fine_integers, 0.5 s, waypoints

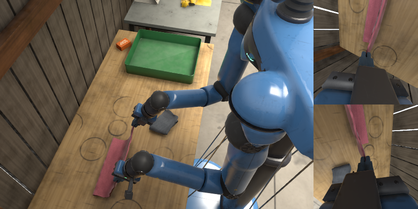R 455 -20 209, 49 0 -87, 87 0 49, 4. L 457 239 210, 49 0 -87, -87 0 -49, 3. Base. Camera 223 586 1222, 13 -58 -81, -98 -21 0
45528,-2014,20909,19395,19321,5091,365,45721,23946,20998,-19366,19337,-5049,268,0,0,0

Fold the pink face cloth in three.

37226,-1926,12514,20765,20690,2922,599,37340,24075,12526,-20699,20700,-2900,0,8,3,2
